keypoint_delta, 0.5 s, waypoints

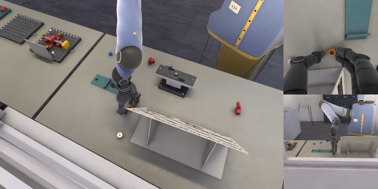R -115 863 459, 0 100 0, 57 0 82, 32, tips 0 -28 176, 15 27 178, -15 26 178. Base. Camera 1746, -5 85 52, 100 6 0

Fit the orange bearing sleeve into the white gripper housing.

R500512500503499503498499495t500502500i500498500m500497500 B500500500
